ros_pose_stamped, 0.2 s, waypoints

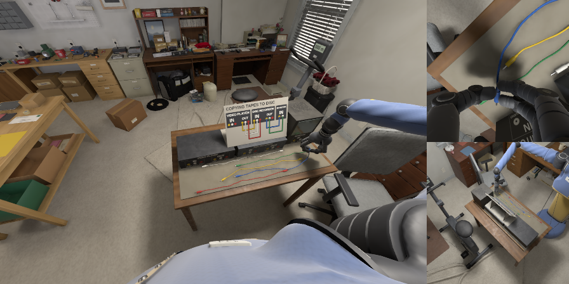R 554 -771 69, 8 -8 -99, 66 75 0, 2, tips 0 -14 159, 15 8 160, -15 12 161. Base. Camera 130 -28 813, 65 -15 -75, -23 -97 -1
pose: {position: {x: 0.5537, y: -0.7708, z: 0.0687}, orientation: {x: 0.355, y: 0.933, z: -0.022, w: 0.054}}
gripper: {position: 0.0016}
thumb: {thumb_x: 0.0000, thumb_y: -0.0141, thumb_z: 0.1590}
index: {index_x: 0.0152, index_y: 0.0078, index_z: 0.1599}
middle: {middle_x: -0.0152, middle_y: 0.0120, middle_z: 0.1614}
base: {forward: 0.0000, left: 0.0000, turn_left: 0.000}

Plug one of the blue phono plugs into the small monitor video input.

pose: {position: {x: 0.5704, y: -0.7618, z: 0.0658}, orientation: {x: 0.239, y: 0.970, z: -0.015, w: 0.051}}
gripper: {position: 0.0000}
thumb: {thumb_x: 0.0000, thumb_y: 0.0023, thumb_z: 0.1478}
index: {index_x: 0.0152, index_y: -0.0039, index_z: 0.1527}
middle: {middle_x: -0.0152, middle_y: -0.0032, middle_z: 0.1520}
base: {forward: 0.0002, left: 0.0005, turn_left: -0.001}
